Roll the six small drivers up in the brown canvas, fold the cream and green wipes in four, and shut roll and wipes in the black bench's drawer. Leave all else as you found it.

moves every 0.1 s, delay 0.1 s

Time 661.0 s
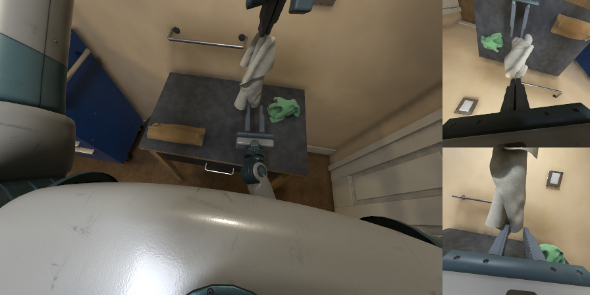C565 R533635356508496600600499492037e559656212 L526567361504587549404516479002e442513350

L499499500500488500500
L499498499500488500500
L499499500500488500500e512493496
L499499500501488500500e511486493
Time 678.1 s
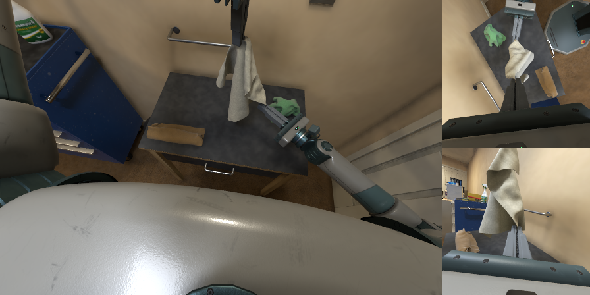C565 R537629355429496571571499571002e635626238 L509572357505598520455520413002e421504344

R511488496500482500500e513484517 L481508501495499490500
R510487496499482499500e513482521 L481509501496499490500
R509485496499482497500 L481510501495499491500
R508484496498482495500 L483511501495498491500
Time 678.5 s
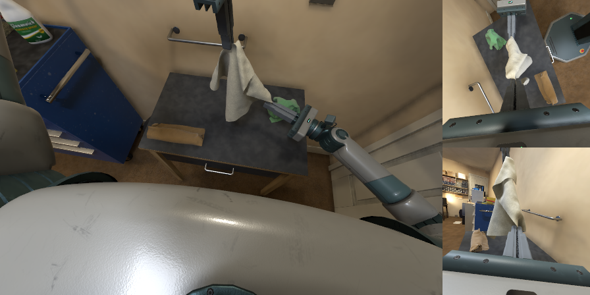C565 R541625353416497554554499584002e640621243 L503575358516598514459520411002e407511343

R507484496498482493500 L484512501495498491500
R506484497497482492500 L485512501496498491500
R507484497497482491500 L485512501496498491500
R507484497497482491500 L485512500496499491500
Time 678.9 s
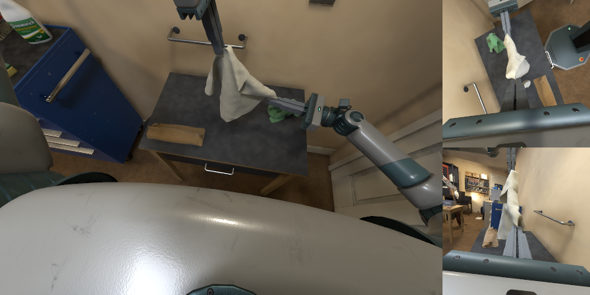C565 R544620352407504536536498593002e645612252 L498579358526596509462519409002e396519342

R507484496497484491500 L486513500495499491500
R506483496497488490500 L487513500495498490500
R504482497497494489500e511470519 L488514500495498490500
R503481497498498489500e512469513 L489514500495498490500
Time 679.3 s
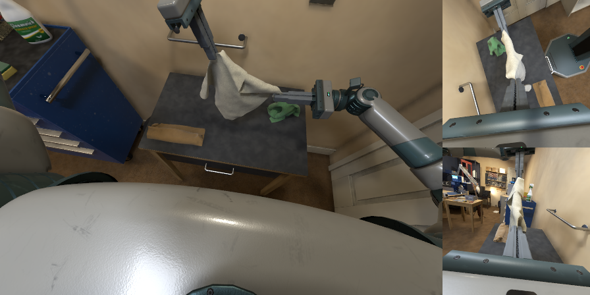C565 R546614351403516517517499599002e649600263 L493584359537593504467517407002e384529337

R502481497498499489500 L490514499496499491500
R503481497499500489500 L490515499496499491500
R503482497499500488500 L490515500496498491500
R502481497499500488500 L491515500495498491500
